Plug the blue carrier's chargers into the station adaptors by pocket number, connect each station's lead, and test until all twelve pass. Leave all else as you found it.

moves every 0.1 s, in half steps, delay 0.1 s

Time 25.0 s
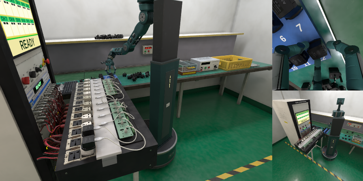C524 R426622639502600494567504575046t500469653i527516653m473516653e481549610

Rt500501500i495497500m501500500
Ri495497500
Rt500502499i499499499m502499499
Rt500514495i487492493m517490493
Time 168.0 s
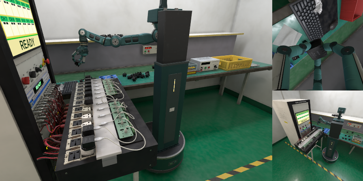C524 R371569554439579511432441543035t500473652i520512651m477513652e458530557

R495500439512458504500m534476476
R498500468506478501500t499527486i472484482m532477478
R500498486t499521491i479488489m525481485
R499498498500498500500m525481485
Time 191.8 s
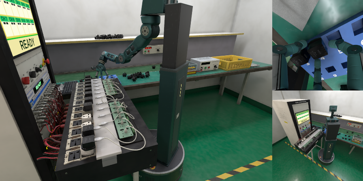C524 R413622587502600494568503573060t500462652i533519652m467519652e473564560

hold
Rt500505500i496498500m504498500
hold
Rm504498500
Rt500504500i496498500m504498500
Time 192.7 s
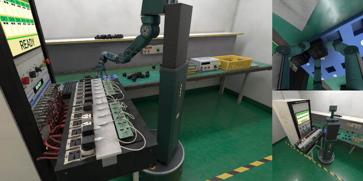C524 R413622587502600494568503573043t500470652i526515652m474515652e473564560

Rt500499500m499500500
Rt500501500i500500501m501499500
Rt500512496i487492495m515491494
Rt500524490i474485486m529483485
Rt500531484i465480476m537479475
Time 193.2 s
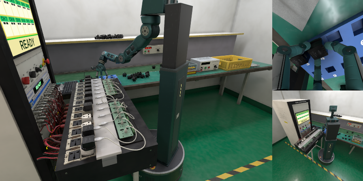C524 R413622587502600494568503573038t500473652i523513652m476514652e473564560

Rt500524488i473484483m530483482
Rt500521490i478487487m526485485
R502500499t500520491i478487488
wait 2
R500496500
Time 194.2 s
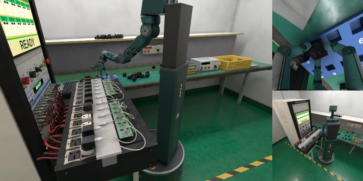C524 R414619587502600494568503573037t500473652i522513651m476514652e474564560

R498448497503498505500m526484485
R494436487515492512500m525484485
R490428478528486522500m525484485
R486428464540478534500t500522490i477486487m527483484
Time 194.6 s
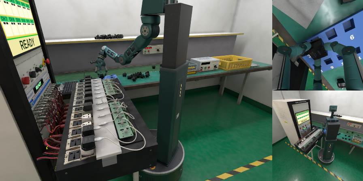C524 R412606586493600505564501577037t500473652i522513651m476514652e476569556

R485430455549472540500t500525488i473485484m530481481
R481426444556464543500t500528486i470483481m533479478
R475418431560458542500t500529485i469482479m534478476
R471418417562452538500m534478476
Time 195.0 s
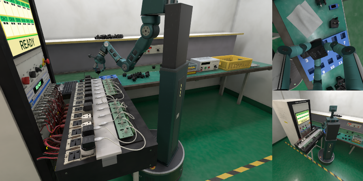C524 R407589575458584536544484588036t500473652i521512651m476514652e482580542

R470420405562448534500m534478476
R471434395560446528500m534478476
R472452385560444519500m534478476
R477470379558442513500m534478476
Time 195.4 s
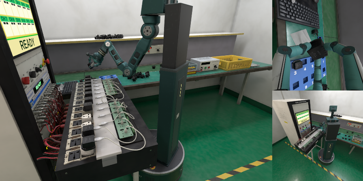C524 R400574553427553544515450585036t500473652i521512651m476514652e485585529

R483484373556442509500m534478476
R488496370554442506500m534477476
R494500368551440505500m534477476
R502502369551440505500i469482480m534477476
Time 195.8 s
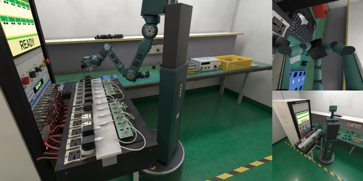C524 R397572525409534525487420559036t500473652i521512651m476514652e489588518

R507502370549442507500m534477476
R513502371550442508500m534477476
R518500372549442509500m534477476
R524500371549442509500m534477476
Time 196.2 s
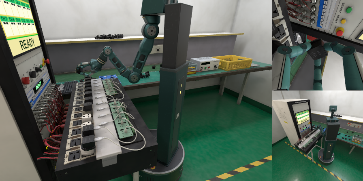C524 R399572496403524496475405517036t500473652i521512651m476514652e494590510

R527500371549442509500m534477476
R533500372547442510500m534477476
R536500375545444511500m534477476
R542500376545444511500t499526487i473484483m530478479
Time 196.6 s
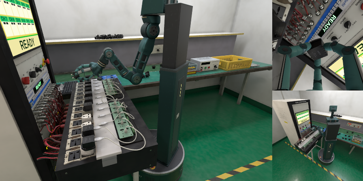C524 R406572468410524464485405474036t500473652i521512651m476514652e496590503

R545498377546444513500t499522490i477487488m526480484
R548498379546444513500t499520491i479488489m524481485
R551500380546444513500m524481485
R555500382548446512500m524481485
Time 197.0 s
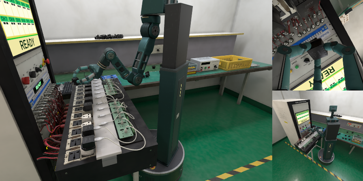C524 R416572441427533440511419442037t500473652i522513651m476514652e495587494

R559504384547446510500m524481485
R563508384550446508500t499521491m524481485
R566512384552448507500m524481485
R567514389554450503500m524481485
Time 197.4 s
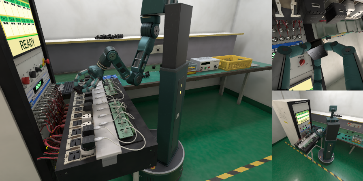C524 R430574416450554432542446427037t500473652i522513651m476514652e494581479

R566514396558450498500i479488489m524481485
R561512406565454494500t499522489i478487487m526480483
R554510418571456493500t499525488i474485485m529478480
R542506440565466490500t499528486i471483482m532476477
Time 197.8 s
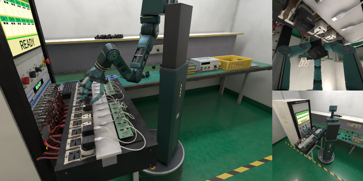C524 R444578396473583452566480428036t500473652i522512651m476514652e494566458

R525502461551480487500t499529485i470483481m534476475
R512502474541490486500m534476475
R508500479536494486500m534476475
R511500481534494486500m533476475
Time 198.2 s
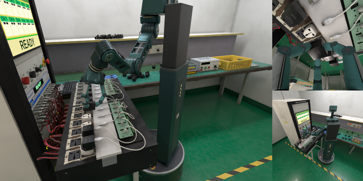C524 R448579390486597481572497431036t500473652i521512651m476514652e493548445

R515502483532496487500m533475475
R515502493524498489500m533475475
R509500499511498495500t499529484m533475475
Rt499528485i472484482m532476476
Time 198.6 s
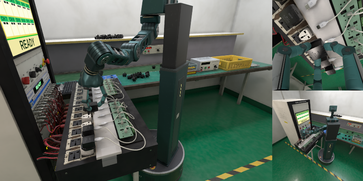C524 R451579388494600497574503433036t500473652i521512651m476514652e492531439

R499502503500500500500t499522490i479488489m526479483
Rt499521490i481489490m524480484
R500500500m524480484
R498500501t499521490m524480484
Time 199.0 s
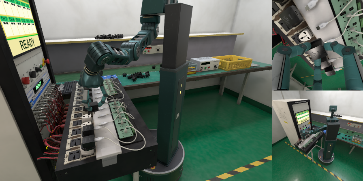C524 R450580389494600498574503433036t500473652i522513651m476514652e492531439

R490504506t499524488i477487487m528478481
R480508513501500502500t499527487i474485485m531476478
R468512520t499530484i471483481m534475474
R463516524501500502500t499528485i472484483m532475476
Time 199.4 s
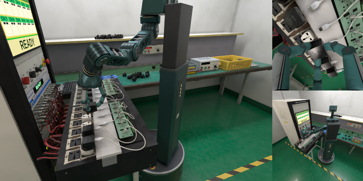C524 R447581391493600498574504433036t500473652i521512651m476514652e490533440

R466518522503500501500t499522490i480488489m526479483
R475516516t499521490i481489490m524479484
R489512509501500502500t499524489i478487488m528478481
R498510504t499527487i474485485m531476478
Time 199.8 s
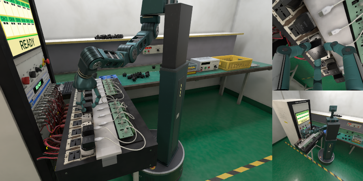C524 R441585395493600499574505433036t500473652i522512651m476514652e487535442

Rt499530484i471483482m534475474
Rt499530484m534474474
Rt499529484m534474474
Rt499529484i472484482m534474474
Rt499529484m534474474
Rt499529485m534474474
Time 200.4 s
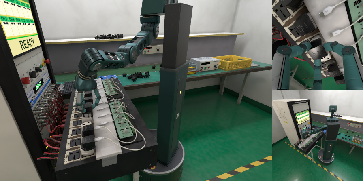C524 R441585395492600499574505433036t500474651i521512651m476514652e487535442

R500502500500498500500t499529485i472484483m534474474
R501506502t499529485m534474474
R501510502t499529485m534474474
R500510500t499529485m534474474
R500512500t499528485m533474474
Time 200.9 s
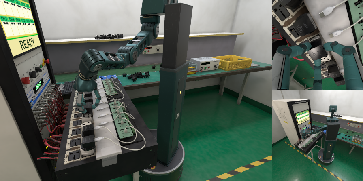C524 R441587395492600499575505434036t500474651i521512651m476514652e488536443

R500510500t499529485m534474474
R499508503t499529484m533474474
Rt499529484m533474474
Rt499529484m532474475
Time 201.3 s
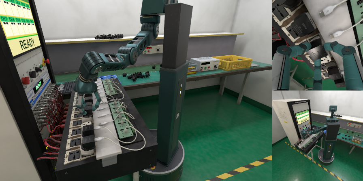C524 R441588394492600499575505434036t500474651i521512651m476514652e488537443

R501502502500500500500t499529484m532474475
Rt499529484m532474475
Rt499529485m533474475
R501504502t499529485m533474475
R501508502t499529485m532474475
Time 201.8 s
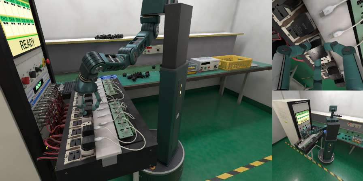C524 R441588394492600499575505434036t500474651i521512651m476514652e488537443

R501516502t499529485m532474475
R501522502t499528485m532474475
R501526502t499528486i473485484m532474476
R498528501t499528486m532474476
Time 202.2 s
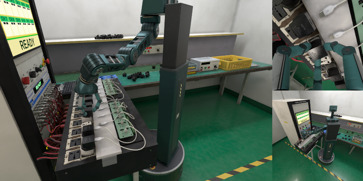C524 R441590395491600498575505434036t500474651i521512651m476514651e488538443

R498530501t499528486m532474476
R501530502t499528486m532474476
Rt499528485m532474476
R500516500t500528486i469482479m535480478
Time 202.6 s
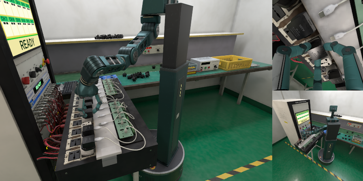C524 R441592395491600498574505433036t500473651i521512651m476514651e488538443

R500512500
R500504500
R501498502
hold
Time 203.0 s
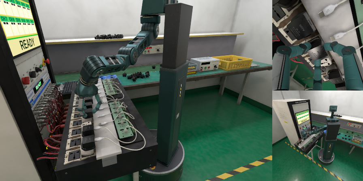C524 R441592395492600499575505433036t500473651i521512651m476514652e488538443

hold
Rt500524488i473484483m531482481
Rt500511496i488493494m514492494
Rt500499500i500500501m500500501
Rt500499500i501500500m499500500
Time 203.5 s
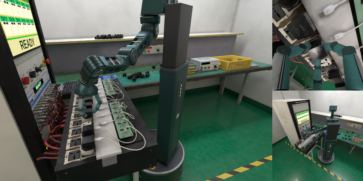C524 R441592395492600499575505434039t500472652i522513651m475515652e488538443

Rt500499500i501501500m499501500
Rt500499499i502501499m499501499
Rt500497500i503502500m498501500
Rt500496500m498501500
Rt500498500i502501500m498501500
Ri502501500
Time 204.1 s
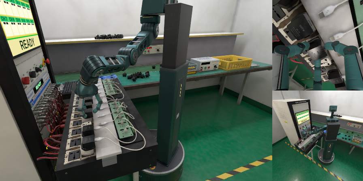C524 R441592395492600499575505434046t500468652i525514651m472516652e488538443

Rt500499500i503502501
Rt500499501i503502501
Rt500498501i503502501
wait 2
R500494500t500496500i504503500m496502500
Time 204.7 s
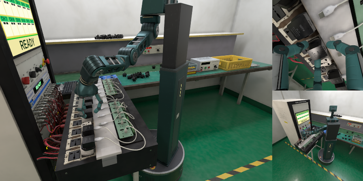C524 R441592395492600499575505434051t500466652i529517652m471517652e488538443

R498488501
R498478501
R495468503498502501500
R478462514495510503500t500499500
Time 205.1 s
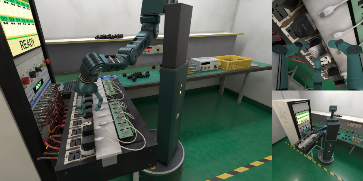C524 R441587395492600498574505433059t500462652i533519652m467519652e487538443

R454464529493520507500
R426474547489532509500
R401484561485542514500
R387490572483548518500
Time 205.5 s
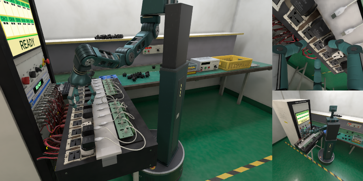C524 R426581404484598493558504418060t500462652i533519652m467519652e480539448

R385494576483548518500
R389494583483550518500
R395494588481550519500
R402494596482550521500
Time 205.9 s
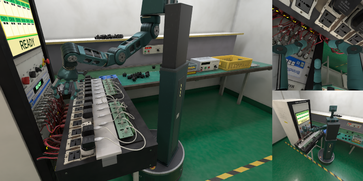C524 R402580421467594489524497403060t500462652i533519652m467519652e469541457

R406496602482550521500
R410494605482550521500
R415494609485550521500
R425494612485550521500
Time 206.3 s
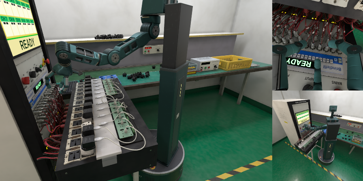C524 R382579443450586493489486402060t500462652i533519652m467519652e460543468

R431494618483552522500
R437494621483552522500
R442494625482552521500
R450496627482552521500
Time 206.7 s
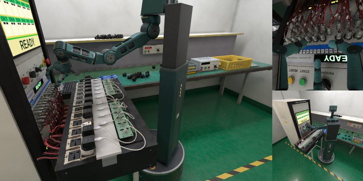C524 R368577469436577505457470415060t500462652i533519652m467519652e454545480

R457496630483554522500
R466498633482554523500
R473498633482554523500
R482500635482556523500
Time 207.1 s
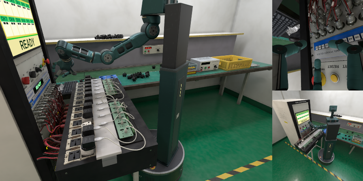C524 R360576498430567522435451442060t500462652i533519652m467519652e450548494

R490502637482558523500
R500506638481560522500
R511510636479560523500
R521514634479562523500
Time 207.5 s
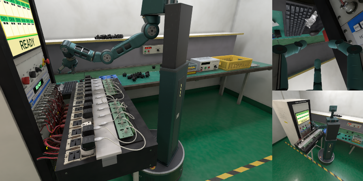C524 R360577527433561543428433482060t500462652i533519652m467519652e448551507

R530518633476564522500
R539522627473568522500
R548530624472570520500
R559536614470574519500
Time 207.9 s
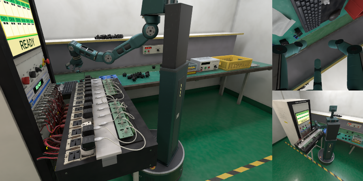C524 R368582555450561561442424529060t500462652i533519652m467519652e450554521

R569542605465578520500
R580550591460580519500
R587556577456584516500
R593562557449586513500
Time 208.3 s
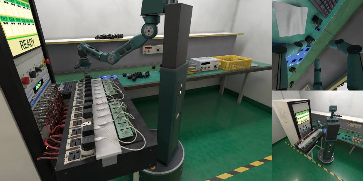C524 R386593575479575563483433573060t500462652i533519652m467519652e455559535

R593562538445584511500
R592560515439582508500
R589554498434578509500
R583546485436570508500
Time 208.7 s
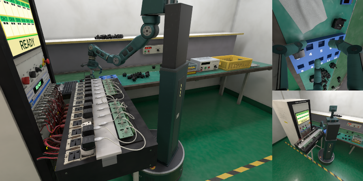C524 R406606579502595530538471588060t500462652i533519652m467519652e466566546

R573536480440560507500
R552524481454542506500
R532514487469526503500
R515506493
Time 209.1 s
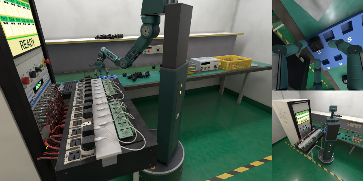C524 R417612574502600495566502575060t500462652i533519652m467519652e478573551

R505502497496504500500
hold
hold
R501508502
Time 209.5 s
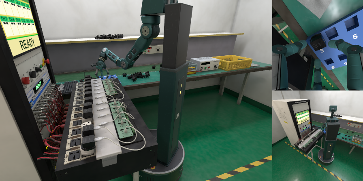C524 R418612573502600493568504574060t500462652i533519652m467519652e479574551

R501516502
R502528499
R502532499
R502532499
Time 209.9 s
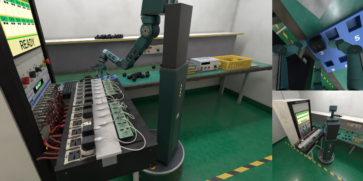C524 R418618573502600493567504574060t500462652i533519652m467519652e480575550

R500528500
R500522500
R500514500
hold
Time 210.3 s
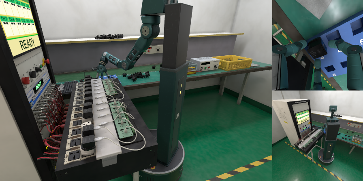C524 R418622573502600493568504574060t500462652i533519652m467519652e480576550

hold
hold
Rt500505500i496498500m504498500
hold
Rt500505500
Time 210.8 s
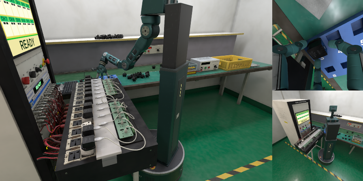C524 R418622573502600493567504574054t500465652i531518652m469518652e480576550

Rt500505500i496498500m504498500
Rt500505500i496498500m504498500
Rt500505500
Rt500505500i496498500m504498500
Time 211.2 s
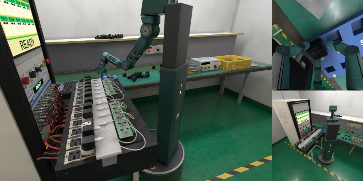C524 R418622573502600493567504574044t500470653i527515652m473515652e480576550

Rt500501500i496498500m501500500
Rm499500500
Rt500499499i496498500
Rt500512496i488493495m514492495
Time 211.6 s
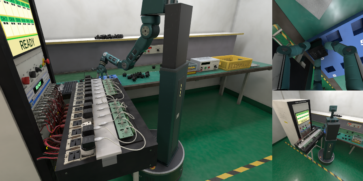C524 R418622573502600493567504574042t500471653i524514652m473516652e480576550

Rt500524490i475486486m528484486
Rt500531484i467481476m536479476
Ri468482478m535480477
Rt500524489i476486486m529483484
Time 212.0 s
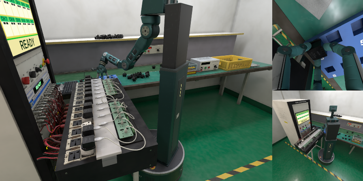C524 R418622573502600493567504574035t500474652i520511650m476514651e480576550

Rt500522490i478487488m527485485
Rt500525488i475486485m530483482
Rt500528486i472484482m533481479
Rt500529485i470483480m535480477
R502498499
R502494499
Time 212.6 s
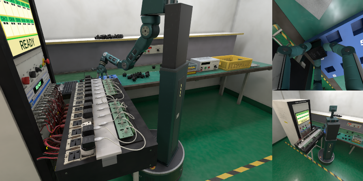C524 R418622573502600493567504574035t500474652i520511650m476514652e480576550

R502486499
R500476500
R500464500
R502452499503498501500t500524489i477487487m529483484
